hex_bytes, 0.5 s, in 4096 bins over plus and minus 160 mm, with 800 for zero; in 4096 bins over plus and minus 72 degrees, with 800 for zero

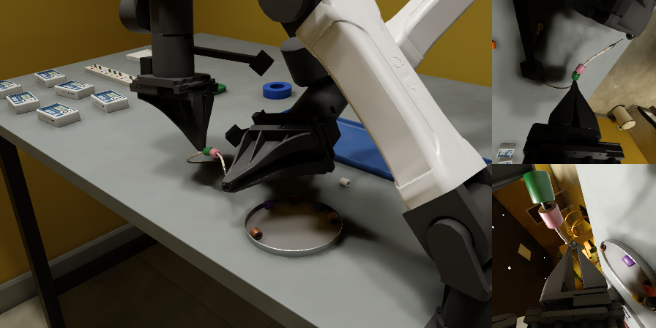R -31 295 546, -53 29 -80, 34 93 11, 11. L -77 287 646, -6 99 -15, -53 -16 -84, 0. Camera 358, -2 45 89, 100 5 0

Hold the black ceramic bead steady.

800800800800800800E26800800800800800800FFF
